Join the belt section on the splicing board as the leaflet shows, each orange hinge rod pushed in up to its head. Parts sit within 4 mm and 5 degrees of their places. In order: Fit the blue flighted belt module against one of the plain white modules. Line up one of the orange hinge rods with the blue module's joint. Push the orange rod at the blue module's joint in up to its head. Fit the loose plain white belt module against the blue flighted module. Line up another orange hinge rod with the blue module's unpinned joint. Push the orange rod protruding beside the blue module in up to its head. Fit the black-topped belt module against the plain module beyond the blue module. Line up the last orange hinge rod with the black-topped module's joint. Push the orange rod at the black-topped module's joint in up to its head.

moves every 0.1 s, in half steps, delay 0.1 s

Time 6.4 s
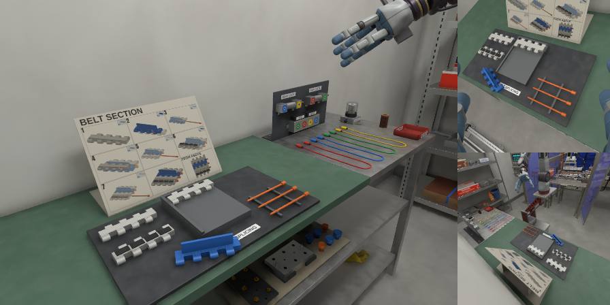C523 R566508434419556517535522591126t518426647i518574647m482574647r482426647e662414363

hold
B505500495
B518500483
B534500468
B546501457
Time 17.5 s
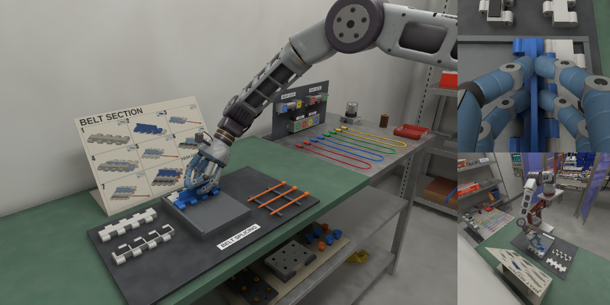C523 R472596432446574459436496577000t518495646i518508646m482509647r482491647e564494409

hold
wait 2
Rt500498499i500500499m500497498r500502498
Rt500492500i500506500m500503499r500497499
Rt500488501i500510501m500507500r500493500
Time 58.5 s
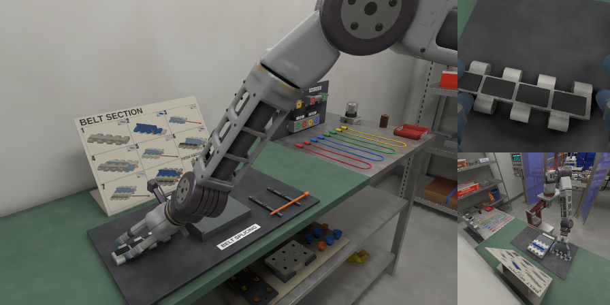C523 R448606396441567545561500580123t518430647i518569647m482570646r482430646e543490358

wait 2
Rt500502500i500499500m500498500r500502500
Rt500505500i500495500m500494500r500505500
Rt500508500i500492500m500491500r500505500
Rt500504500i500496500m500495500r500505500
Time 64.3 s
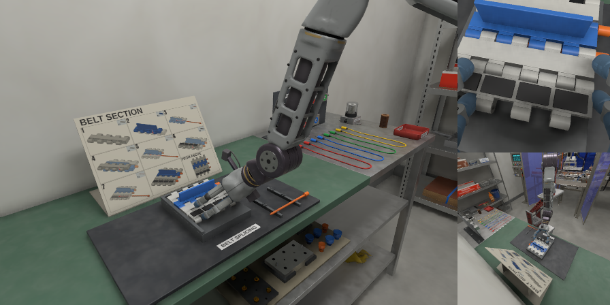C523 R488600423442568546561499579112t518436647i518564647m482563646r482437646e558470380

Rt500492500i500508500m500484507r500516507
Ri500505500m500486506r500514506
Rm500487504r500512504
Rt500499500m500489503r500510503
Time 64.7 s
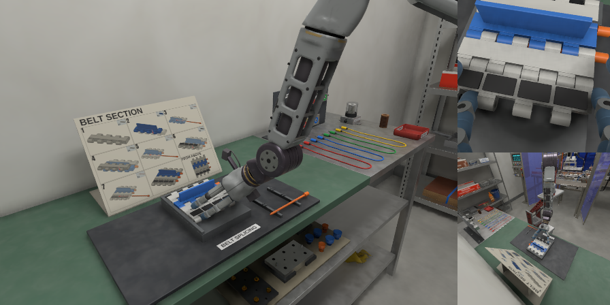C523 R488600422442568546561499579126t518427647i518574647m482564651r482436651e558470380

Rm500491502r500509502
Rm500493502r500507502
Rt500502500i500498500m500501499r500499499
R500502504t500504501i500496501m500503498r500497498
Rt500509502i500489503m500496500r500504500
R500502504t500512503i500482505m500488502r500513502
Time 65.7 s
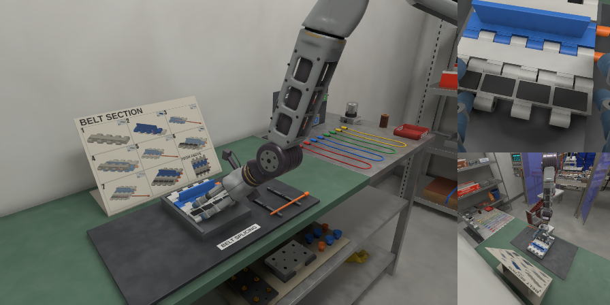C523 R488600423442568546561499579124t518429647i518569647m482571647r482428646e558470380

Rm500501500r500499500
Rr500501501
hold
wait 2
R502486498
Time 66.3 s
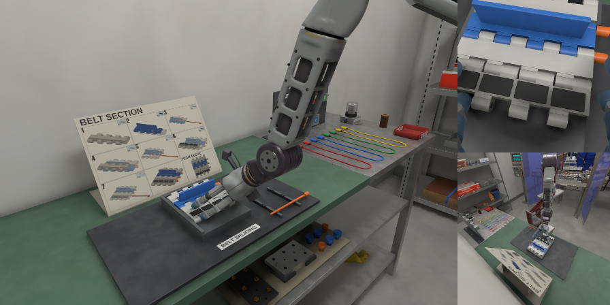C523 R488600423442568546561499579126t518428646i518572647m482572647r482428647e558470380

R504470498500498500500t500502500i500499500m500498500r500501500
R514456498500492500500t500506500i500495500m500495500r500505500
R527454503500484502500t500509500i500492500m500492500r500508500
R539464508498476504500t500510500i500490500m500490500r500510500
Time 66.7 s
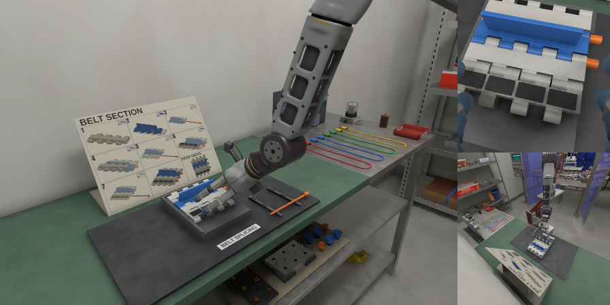C523 R491592423439567542557499582117t518434647i518567647m482567647r482433647e563463381

R550482513498468504500t500509500i500489500m500490500r500511500
R554492512498464504500t500507500i500489500m500489500r500511500
R554496512498462504500t500505500i500489500m500489500r500511500
R552500512498462504500t500505500i500489500m500489500r500511500
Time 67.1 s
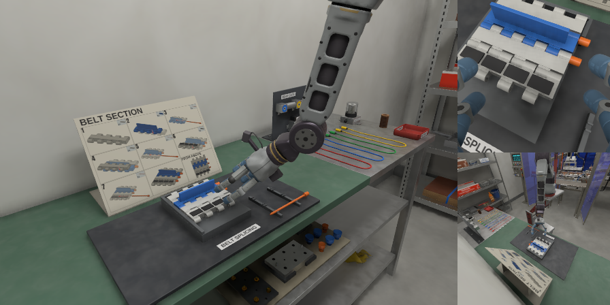C523 R502589425429565526535501594094t518444647i518554647m482554647r482446647e572459392

R554502512498462504500t500506500i500489500m500489500r500511500
R554502512500462504500t500507500i500489500m500489500r500511500
R554502512500462504500t500508500i500489500m500489500r500511500
R552504512498462504500t500508500i500488500m500489500r500511500
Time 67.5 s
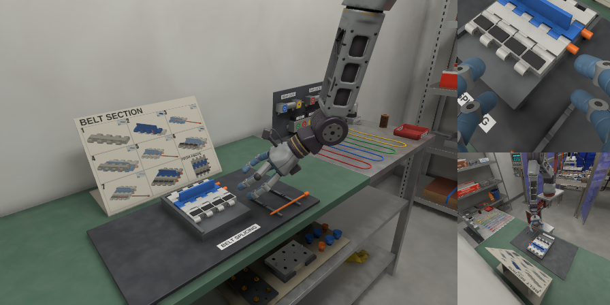C523 R513590427423563506509501600074t518452647i518541647m482541647r482458647e581459404

R552504512498462504500t500508500i500488500m500488500r500512500
R552504514498462502500t500508500i500488500m500488500r500512500
R552504512498462502500t500509500i500488500m500488500r500512500
R552506512498462504500t500510500i500488500m500488500r500512500
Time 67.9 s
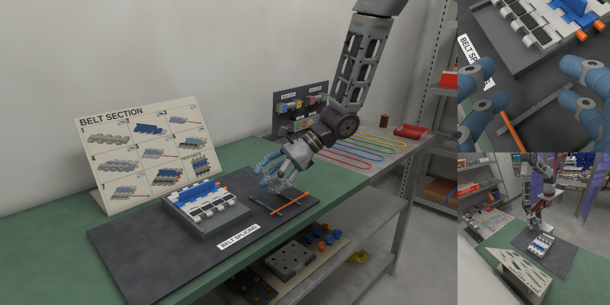C523 R524590429423561484481502598050t518462647i518528647m482528647r482472647e590462415

R552508512500462504500t500511500i500493500m500489500r500511500
R552508514500462504500t500511500i500494500m500494500r500506500
R552510512498462504500t500511500i500496500m500496500r500505500
R550510513498462504500t500511500
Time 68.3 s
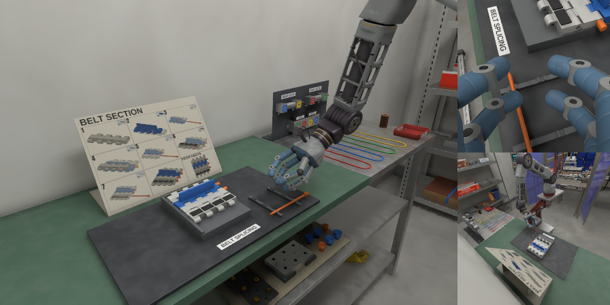C523 R535592431428559463456501590028t518475647i518519647m482519647r482481647e598467424

R547512511500464504500t500507498i500488496m500488496r500512496
R537514510500472502500t500501500i500499500m500499500r500501500
R527514507498482500500t500502500i500501500m500501500r500499500
R512508503500490500500
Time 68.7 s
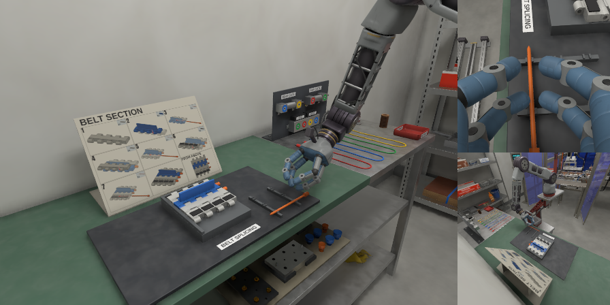C523 R544595433436558449438501579018t518481646i518515646m482514646r482486646e601473429

hold
hold
Rr500499500
R498502498
R491510493
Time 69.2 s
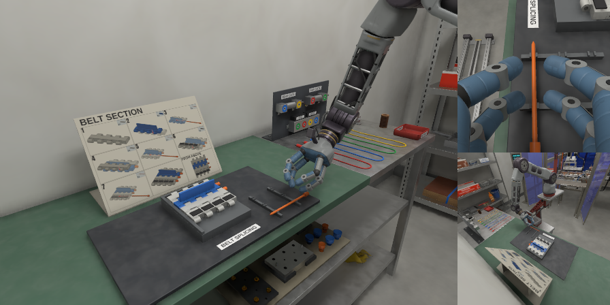C523 R544595433437558448437500578018t518483646i518517647m482517647r482483647e601473429

R484520486
R480530482498500500500
R480532482
R487532487
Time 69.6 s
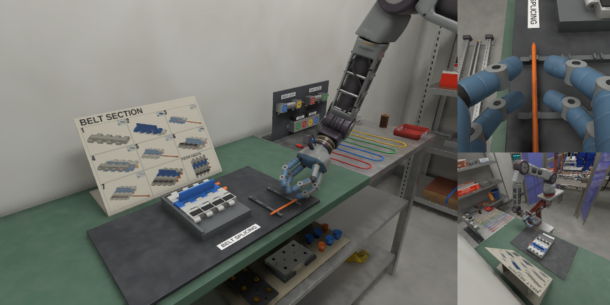C523 R540601430437557448437501577018t518483646i518517647m482517647r482483647e598478429

R491526493
R496520498
R500512500
R500506500
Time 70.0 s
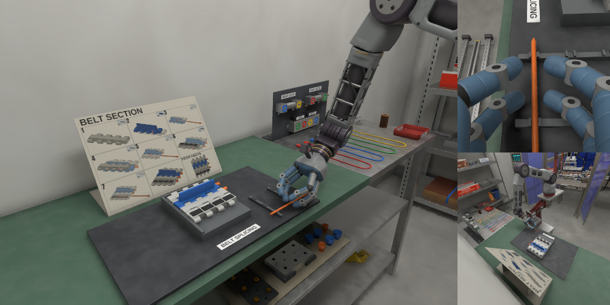C523 R539605429437557448437501578018t518483646i518517647m482517647r482483647e596481430

hold
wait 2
Rt500501500i500498500m500498500r500502500
Rt500505500i500495500m500495500r500505500
hold
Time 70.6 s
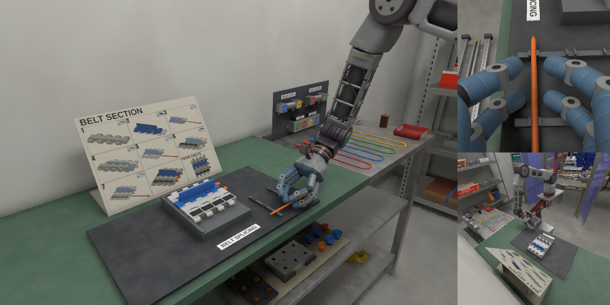C523 R539605429437557448437501578015t518485646i518516647m482515647r482484647e596481430

Rt500505500i500495500m500495500r500505500
Rt500505500i500495500m500495500r500505500
Rt500505500i500495500m500495500r500505500
Rt500505500i500495500m500495500r500505500
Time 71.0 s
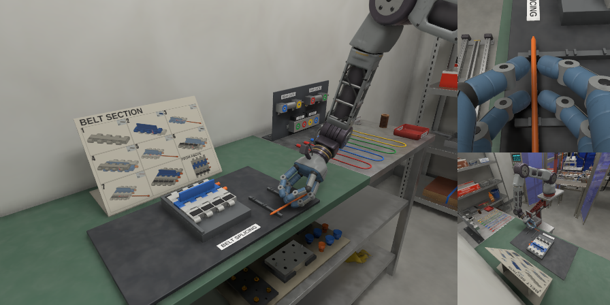C523 R539605429437557448437501578002t518491646i518510647m482510647r482490647e596481430

Rt500505500i500495500m500499500r500501500
Rt500501499i500497499m500496498r500504498
Rt500504498i500493497m500491496r500509496
Rt500502498i500495497m500493497r500507497
Rt500502499i500497498m500494498r500506498
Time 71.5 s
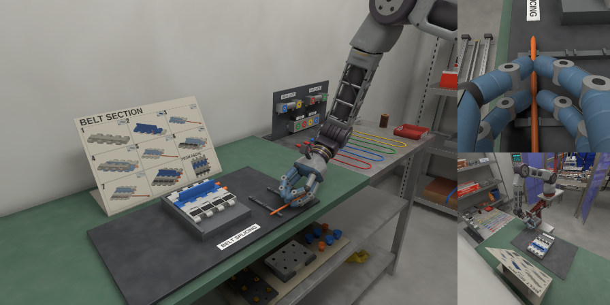C523 R539605429437557448437501578000t518494646i518506646m482509647r482491647e596481430

R500498500
R500486500
R496472502
R478464517
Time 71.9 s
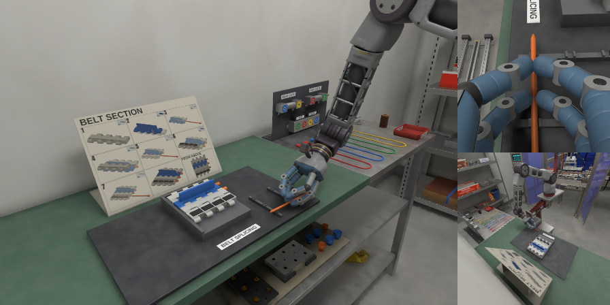C523 R539602429437557448437501578000t518494646i518507646m482509647r482491647e596479429

R455466533
R435472548500500502500
R424476557
R420482559
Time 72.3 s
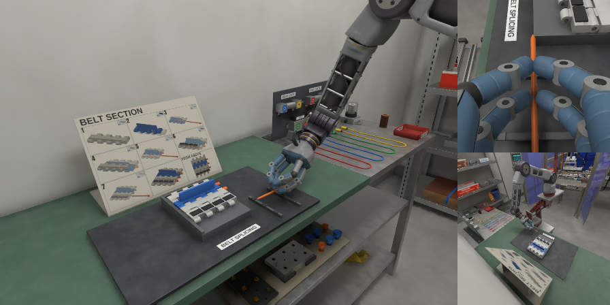C523 R527596438436557448437500577000t518494646i518507646m482509647r482491647e593480428

R426486555502500500500
R442494543
R459500529
R480504516
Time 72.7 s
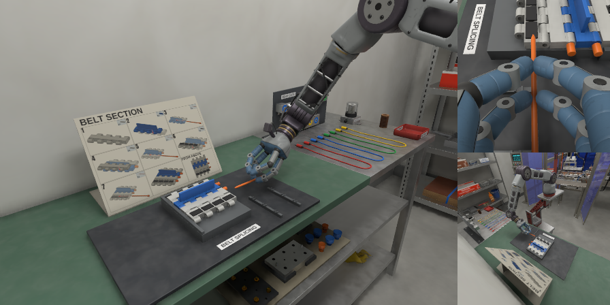C523 R514594447437558448436500577000t518494646i518507646m482509647r482491647e588487428

hold
hold
hold
R500512502
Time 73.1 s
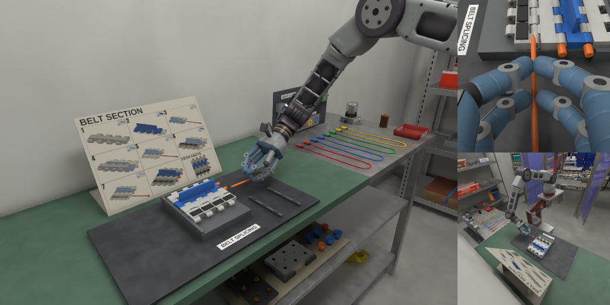C523 R513595448437557448437500577000t518494646i518507646m482509647r482491647e588488428

R500524504502500498500
R498530502504498496500
R494522501
R490514497502500498500
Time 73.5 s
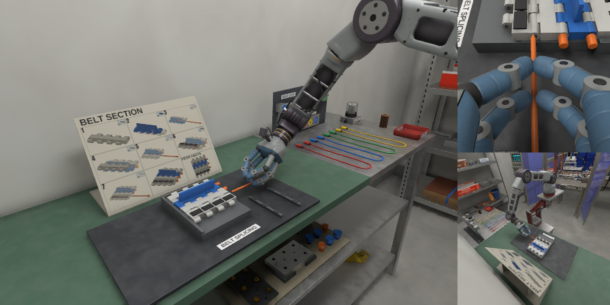C523 R513600448438559449436500577000t518494646i518507646m482509647r482491647e587492428

R489506491
R489500489
R489500489
R487500487
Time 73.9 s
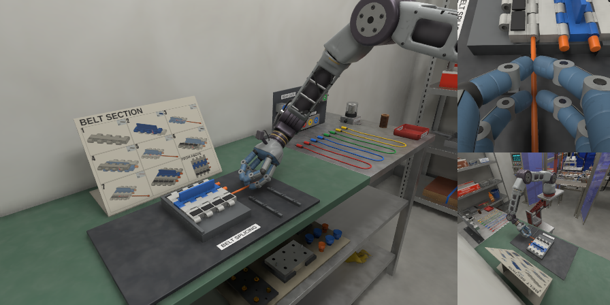C523 R510600447438560449436500577000t518494646i518507646m482509647r482491647e585492427

R482500486
R480500484
R480500482
R475500479
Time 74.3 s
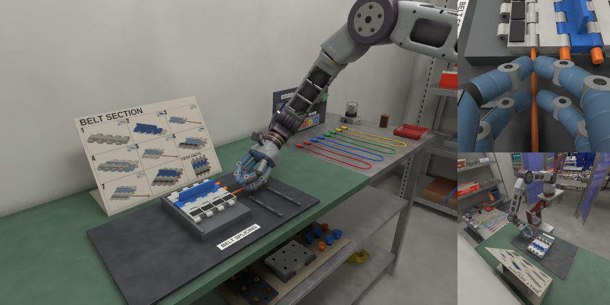C523 R506601443438560449436500577000t518494646i518507646m482509647r482491647e582491425

R471498477
R469500475
R473500477
R484500486
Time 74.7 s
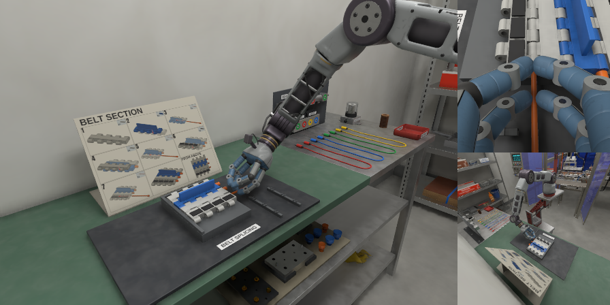C523 R500601438438560449436500577000t518494646i518507646m482509647r482491647e579491422

hold
hold
hold
Rt500501499i500498499m500496498r500505498
Rt500497500i500502500m500500499r500500499
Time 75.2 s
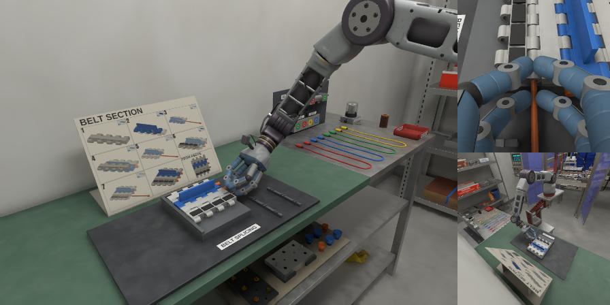C523 R500600438438560449436500577000t518494646i518507646m482509647r482491647e578491422

Rt500492500i500507500m500505499r500495499
Rt500491501i500509501m500506500r500493500
Rm500507500r500493500
Rm500504500r500496500
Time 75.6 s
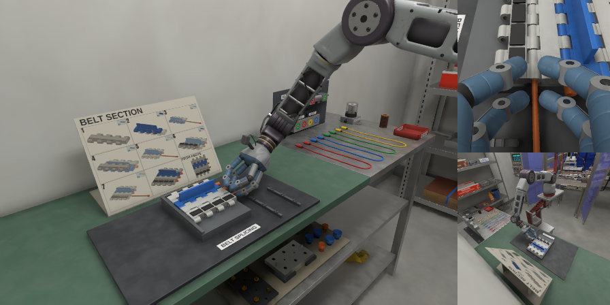C523 R500600438438560449436500577013t518485647i518514647m482514646r482485647e578491422

hold
hold
R507492505
R518480516
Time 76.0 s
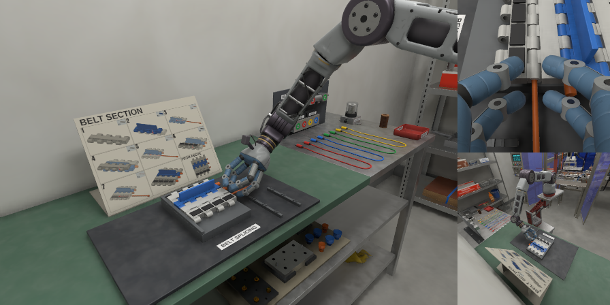C523 R501599438438560449436500577016t518484647i518516647m482516646r482484646e579491422

R540476534t500504500i500496500m500497501r500503501
R562484553t500506500i500494500m500496501r500504501
R575498562m500496500r500505500
R571510560t500506500i500494500m500494500r500506500
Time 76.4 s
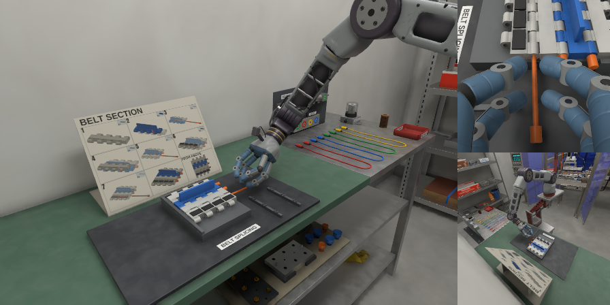C523 R512597448438560449436500577006t518489647i518511647m482513647r482487647e586488427

R547520541t500505500i500494500m500494500r500506500
R515526512t500505500i500494500m500494500r500506500
R487522487t500504500m500494500r500506500
R473512479t500508497i500488495m500489495r500511495
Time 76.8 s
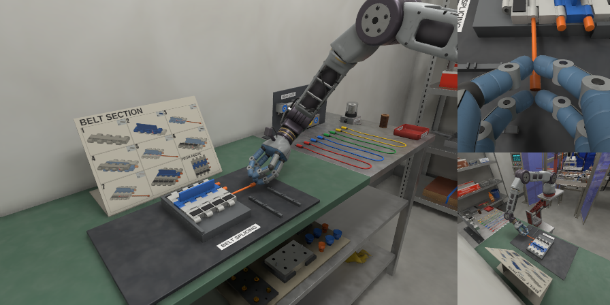C523 R516602451438560449436500577000t518494647i518507648m482507647r482493648e589493430

R465502472t500511494i500484491m500485492r500515492
R458500464t500504498i500494497m500495498r500505498
R453498459t500505498i500493497m500495498r500506498
R451498459t500504498r500505498
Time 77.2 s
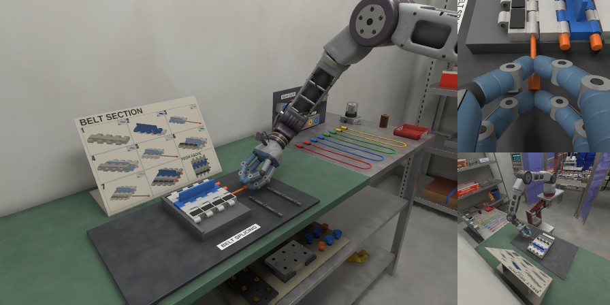C523 R508602445438560449436500577000t518494647i518506647m482506647r482494647e583492426

R458498464i500493497
R469500473
R480500482t500504498i500494497
R485500488
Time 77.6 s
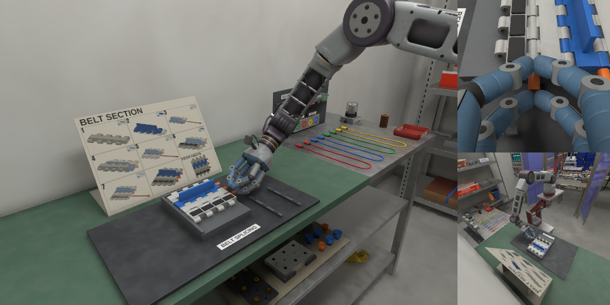C523 R501601439438560449436500577000t518494647i518506647m482506647r482494647e579492423

R491500491
R496500496t500503498m500495497
R498500498m500495498r500505498
Rr500504498
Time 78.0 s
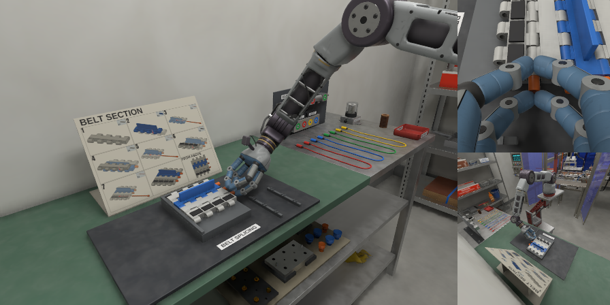C523 R500601438438560449436500577000t518494646i518506647m482507646r482494647e578492422

Rm500495498
Ri500495498
R500500500m500496498
R504500504
R511490509
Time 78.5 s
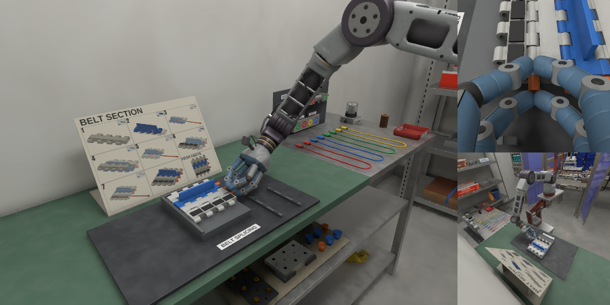C523 R500601438438560449436500577000t518494646i518506647m482507646r482494646e578492422

R517474512t500503498
R512448517t500498499i500500499m500500499r500500499
R500420520502500498500t500481502i500518502m500518502r500482502
R490404521504500496500t500463502i500538502m500536502r500463502
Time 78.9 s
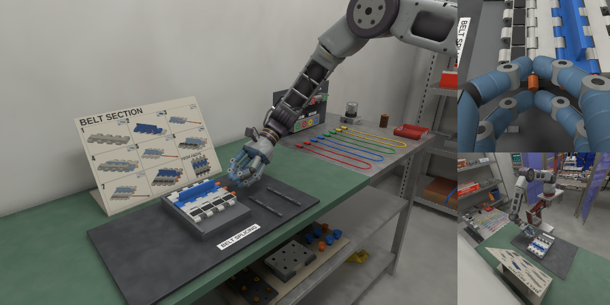C523 R502591442438561449436500577003t518489646i518508647m482509646r482491646e582484422

R484398520504500496500t500461500i500542500m500540500r500459500
R484410518504500496500
R487432513i500515498r500485498
R493460509502500498500i500505499r500495499
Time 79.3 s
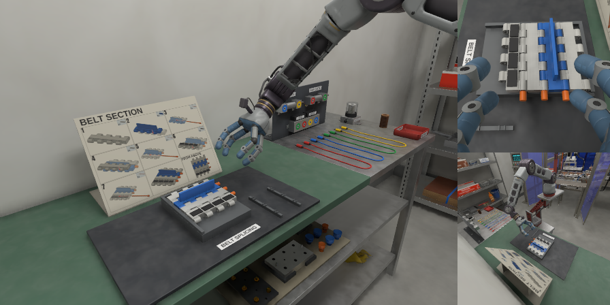C523 R500573445440564451437500577081t518451646i518548647m482547647r482452647e584474418

R496484504i500501500
Rt500501500
Ri500499500m500499500
hold
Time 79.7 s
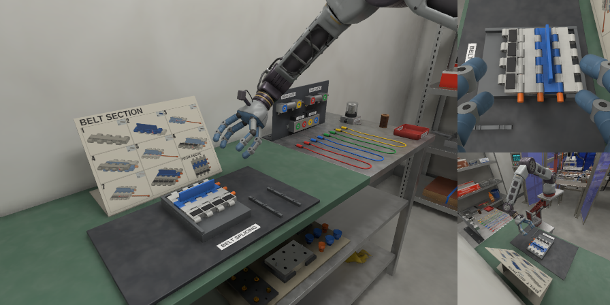C523 R499570446441564451437500577082t518451646i518549647m482549646r482451647e584473418

R500500500r500501500
hold
hold
hold
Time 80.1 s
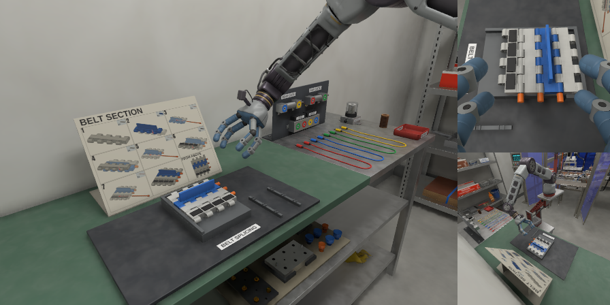C523 R499570446441564451437500577081t518452646i518549647m482548646r482452647e584473418

hold
hold
hold
hold
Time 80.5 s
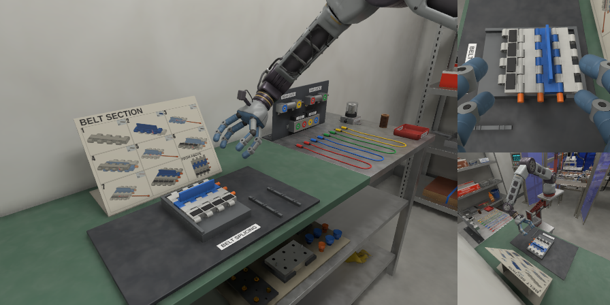C523 R499570446441564451437500577081t518452646i518549647m482548646r482452647e584473418

done
